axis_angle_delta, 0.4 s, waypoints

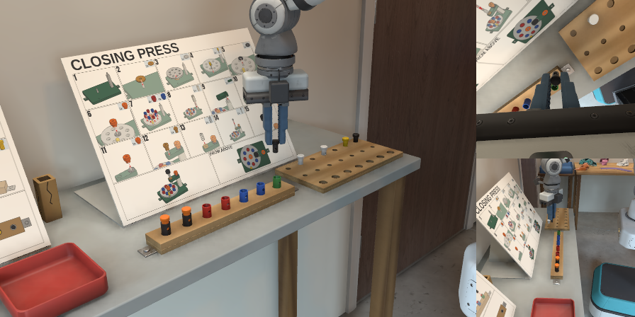R 503 306 93, 1 0 -100, -35 -94 -1, 13. Camera -276 777 424, 83 -42 -38, -46 -89 -3

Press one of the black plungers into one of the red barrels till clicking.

position: -6.0 14.1 -0.2; rotation: 0.01 0.01 1.00 22.1; gripper: 0.0
